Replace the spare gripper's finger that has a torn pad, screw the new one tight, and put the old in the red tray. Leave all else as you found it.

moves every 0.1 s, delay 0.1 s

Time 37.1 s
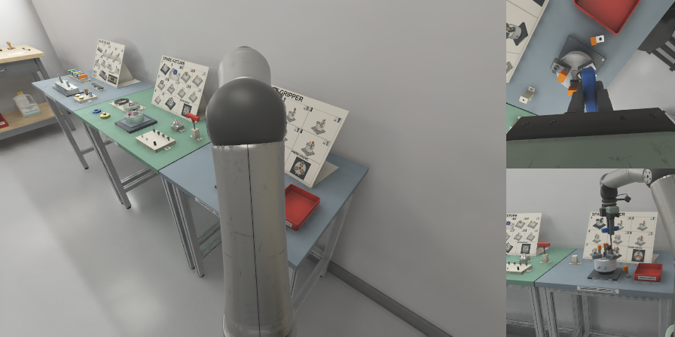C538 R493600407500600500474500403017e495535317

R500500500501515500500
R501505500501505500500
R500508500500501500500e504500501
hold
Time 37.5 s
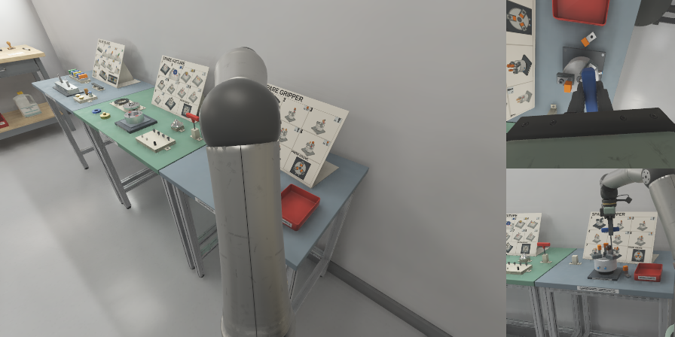C538 R493601407500600500453500412017e495535316

R500502500
hold
hold
R500502500500477500500
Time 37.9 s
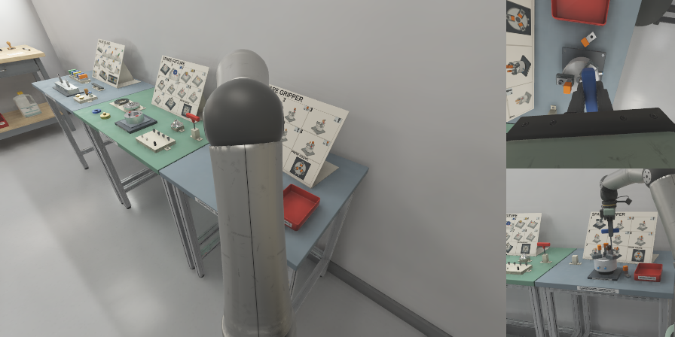C538 R493602407500600500453500412017e496535316

R500502500500454500500
R500502500500447500500
R500502500499447500500
R500502500499447500500
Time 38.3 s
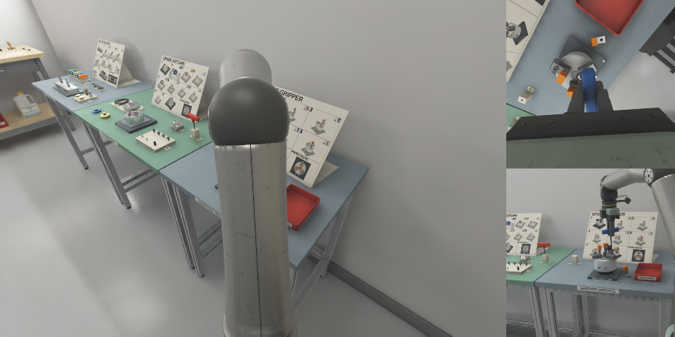C538 R493602407500600500516500401017e498535317

R500502500500446500500
R500502499500446500500
R500502500499446500500
R500502500499446500500
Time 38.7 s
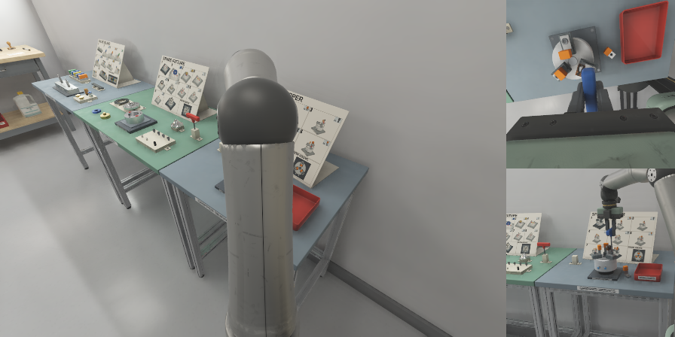C538 R493602407500600501583500444017e500535317

R500502500500446500500
R500502499500446500500e510501501
R500502500499446500500
R501502500499446500500
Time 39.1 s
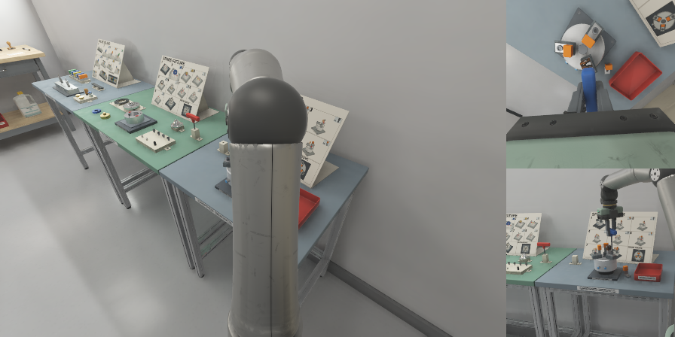C538 R493601407500600501597500524017e504535317

R500502500500446500500
R500502500500446500500
R500502500500446500500
R500502500500446500500
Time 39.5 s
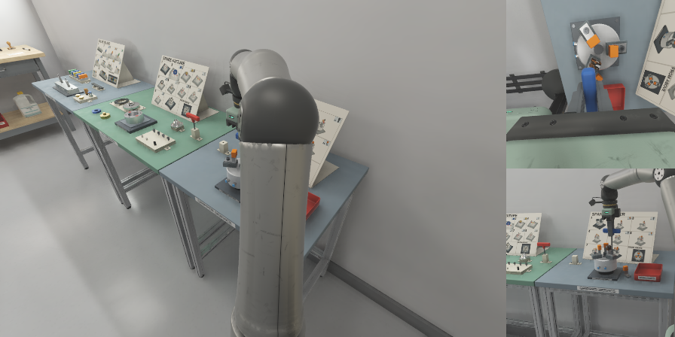C538 R493601407500600500549500587017e507536317

R500502500500446500500
R500502500499446500500
R500502500500446500500
R500502500500446500500e511502503
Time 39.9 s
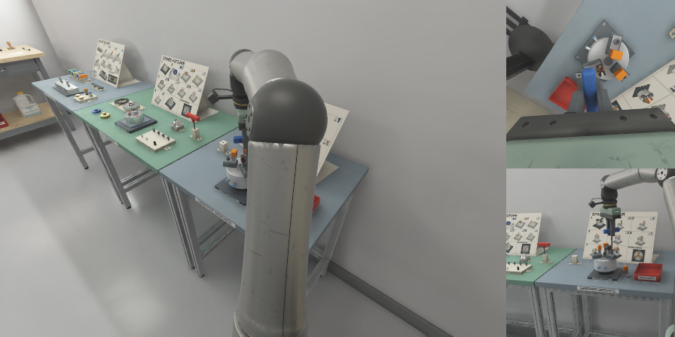C538 R493601407500600500469500595017e510536318

R500502500500446500500
R500502500499447500500
R500502500500446500500
R500502500500446500500
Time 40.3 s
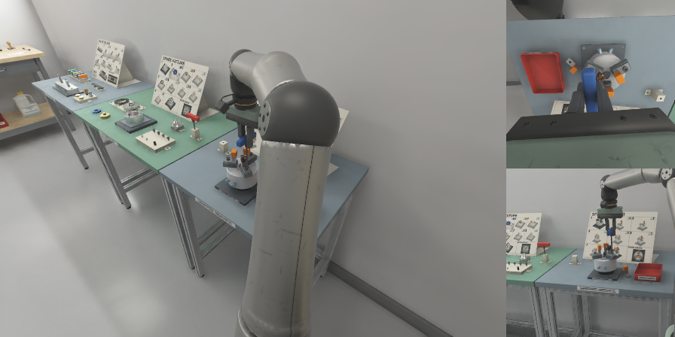C538 R493601407500600500409500542017e514537319

R500501500499451500500
R500497500499473500500
R500494500500496501500
R500493500500503500500
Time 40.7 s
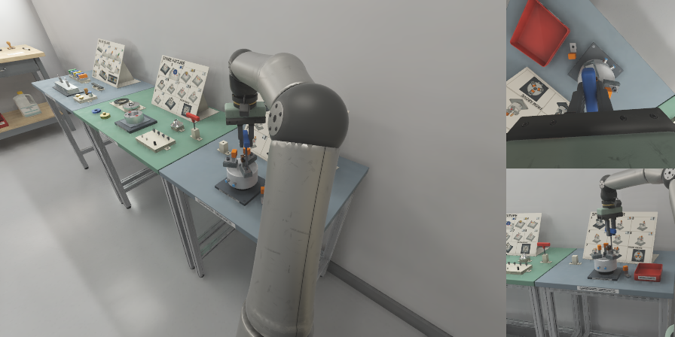C538 R493601407500600500401500489017e516538319

R500497500500506500500
R500500500500524500500
R500500499500544500500
R500500500500552500500
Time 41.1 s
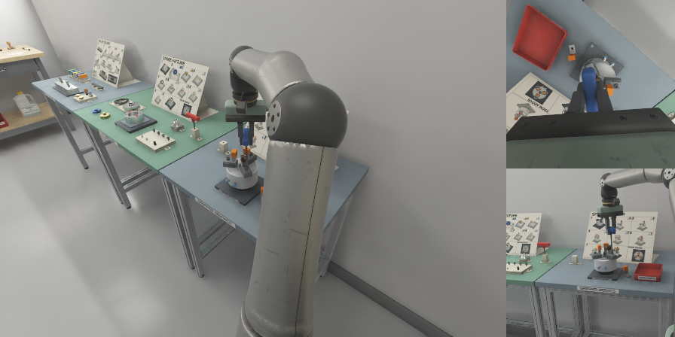C538 R493599407500600500402500517017e514537319

R501500500500553500500
R500500500500553500500e495499499
R500499500500554499500
R501499500500554499500
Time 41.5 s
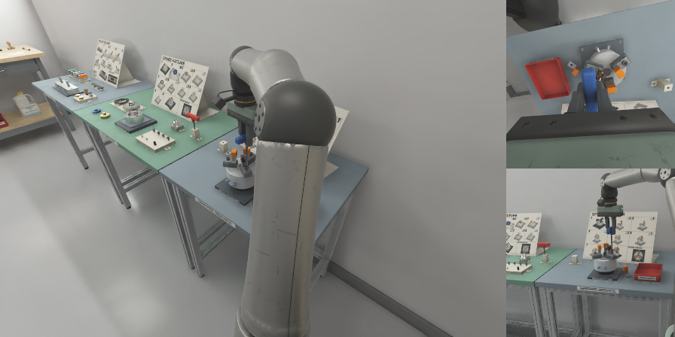C538 R493599407500600500446500584017e510536318

R499500500500553500500
R500501500500554500500
R500500500500554500500
R500499499500553500500
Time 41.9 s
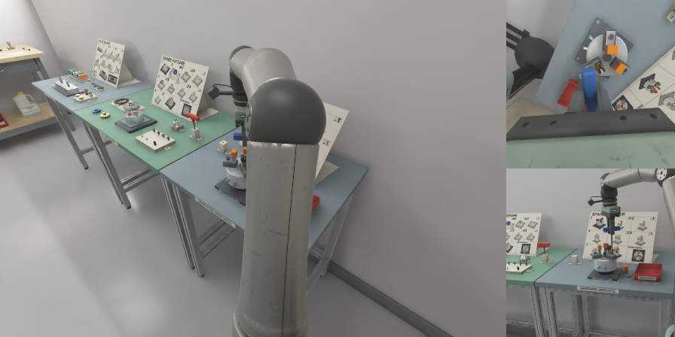C538 R493599407500600500527500596017e507536317

R500500499500553500500
R500500500500554500500
R500500500500554500500
R500500500500554500500
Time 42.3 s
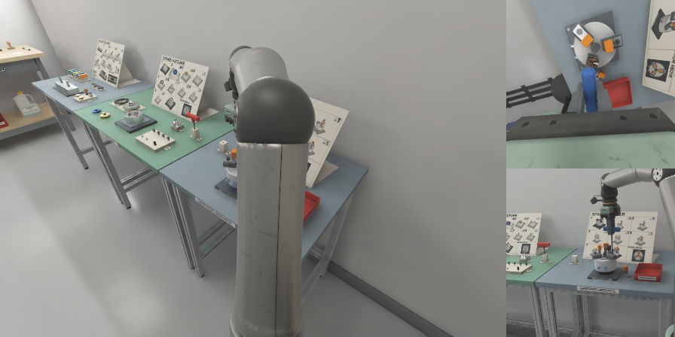C538 R493599406500600500589500545017e503535317

R499500500500554500500e497499500
R499500500500553500500
R501500500500553500500
R499500500500554500500
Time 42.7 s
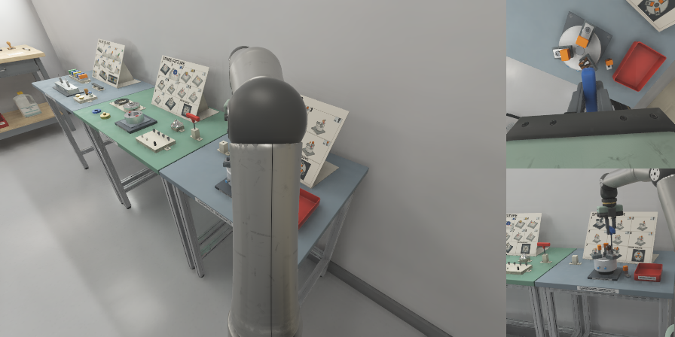C538 R493600406500600500593500464017e501535317

R499499500500551500500
R500499500500534500500
R501501500500515500500
R500505500
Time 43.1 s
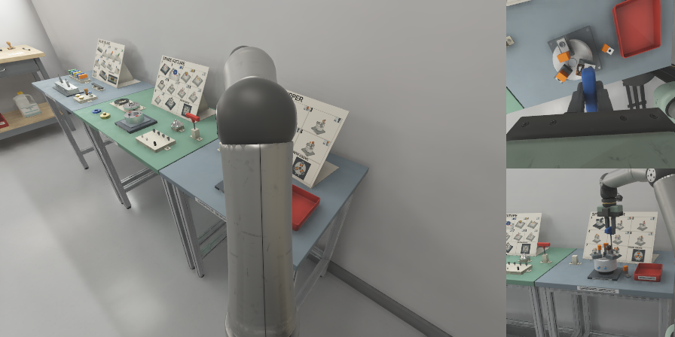C538 R493599406500600500555500416017e499535316

R500508500500501500500
R500506500
hold
hold
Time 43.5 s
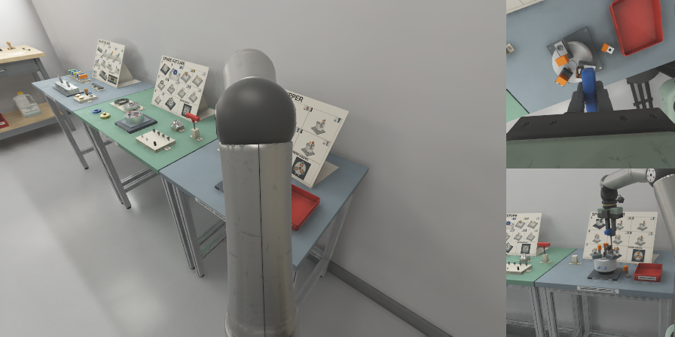C538 R493601407500600500553500415017e499535317

R500502500500477500500
R500502499500454500500
R500502500499446500500
R500502500499445500500
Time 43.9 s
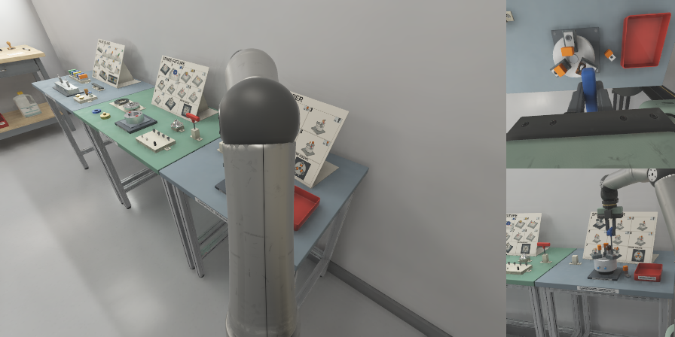C538 R493601407500600500590500455017e500535317

R500502500499445500500
R500502499500446500500
R500502499500446500500e510501501
R501502500499449500500
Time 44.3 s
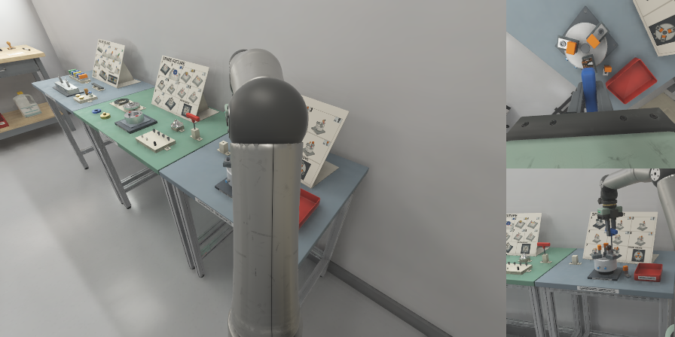C538 R493601406500600501593500536017e504535317

R501502500499469500500
R500502500500489500500
hold
hold
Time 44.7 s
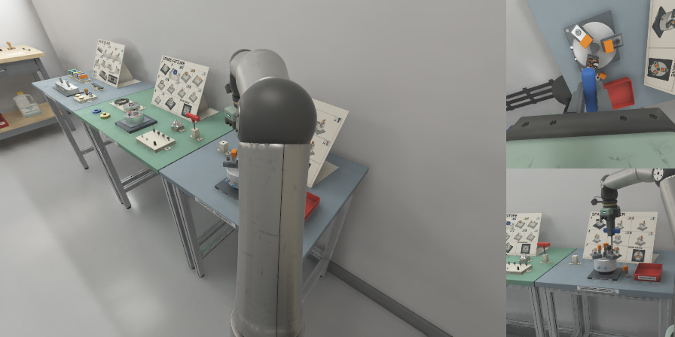C538 R493601406500600500580500561017e505535317

R500502500499502500500
R500502500500504500500
R500501500500504500500
R500500500500504500510
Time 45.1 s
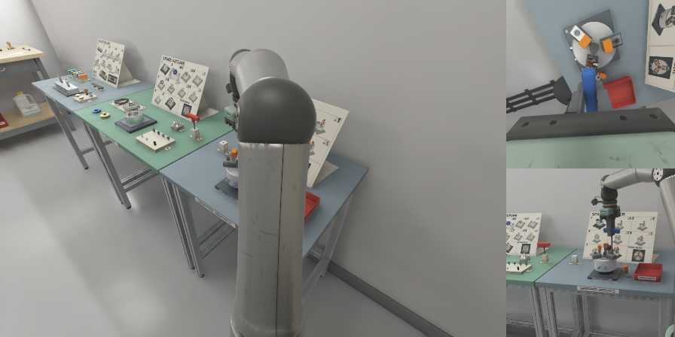C538 R493601407500600500582500557017e505535317

hold
hold
R500500500501500501500
R499500501503500502500
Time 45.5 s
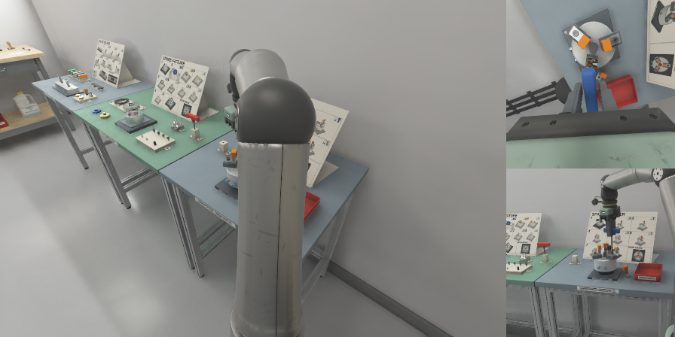C538 R493601406499600501584500555027e505535316

R499499501507500504490
R499500502510500507500
R499499502512500509500
R497499504514500509500
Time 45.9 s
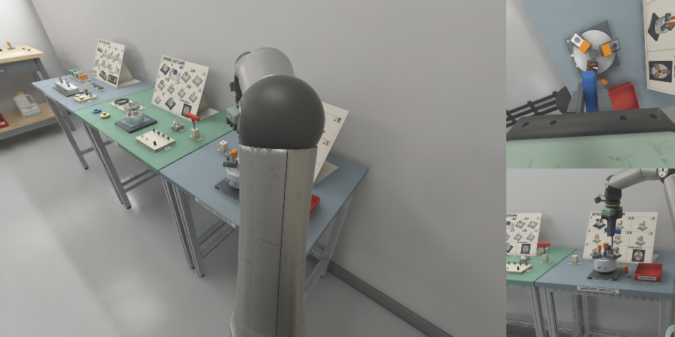C538 R493601407490598515584500555018e506532309

R497499503515500510500
R498499503515500510500
R498498503515500510500
R497498503515500510500
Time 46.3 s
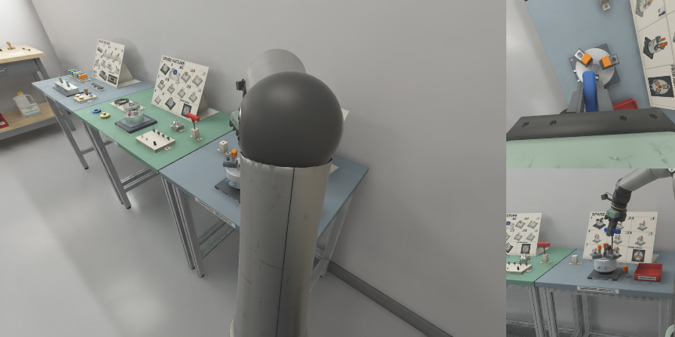C538 R492601409478591534584500555018e507529301

R498498503515500511500
R498497503515500511500
R498497502515500510500
R498497502515500510500
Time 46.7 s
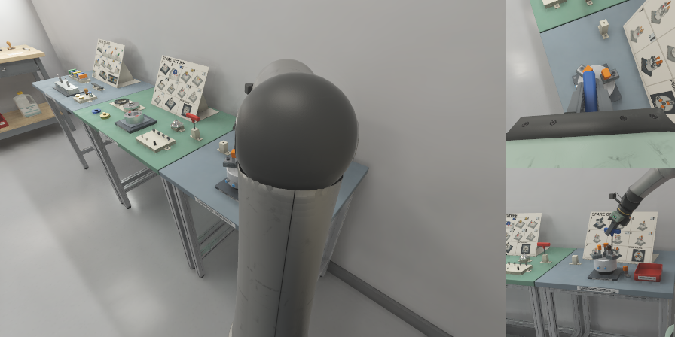C538 R491599410463574556584500555018e506527292

R499498502513500509500
R499498502511500507500
R499498502508500505500
R500499501505500503500
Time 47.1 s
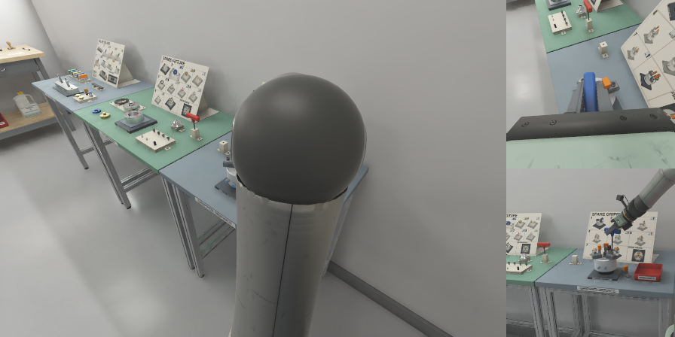C538 R491598411456560567584500555018e506526289

hold
hold
hold
R499500501500500501491
R499500501500500501491
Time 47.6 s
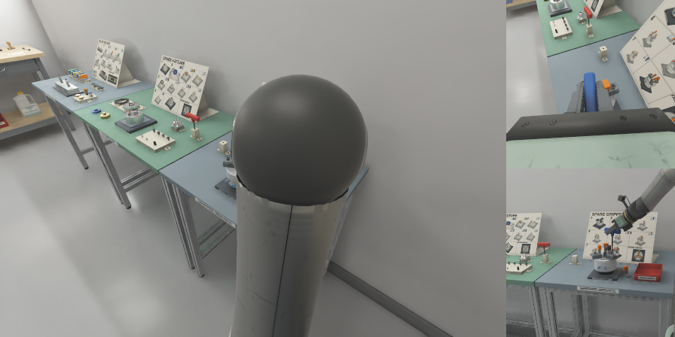C538 R491598411456558568584500555018e507526289

R500500500500500500491
hold
hold
hold
R499494500
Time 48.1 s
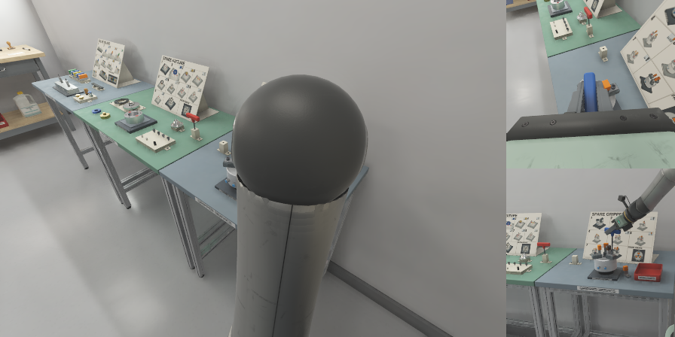C538 R491598411455558568584500555017e507526289

R499487500
R499476500
R499468503499499499500
R494473512494496496500
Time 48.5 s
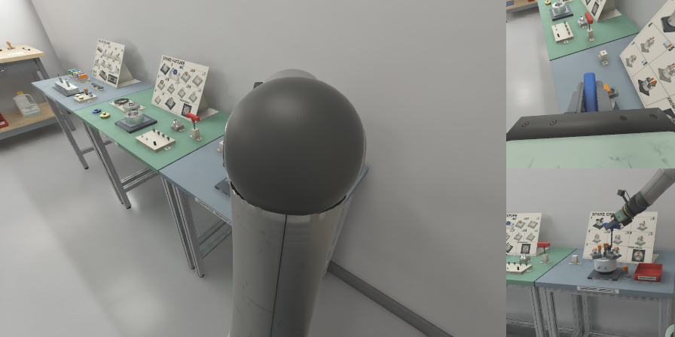C538 R490589411455558568583500555017e505526286

R490483524489495492500
R488495533486495490500
R486502537486496490500
R484508543488496491500
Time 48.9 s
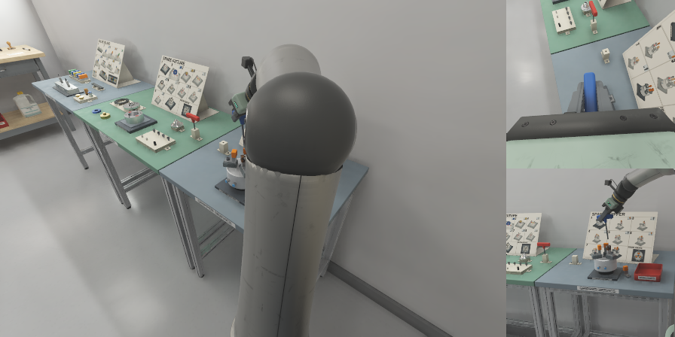C538 R485585424460576551579501562017e509530305

R482511546491496492500
R481513547494496494500e498533561
R481514547498495497500
R481515548502495501500
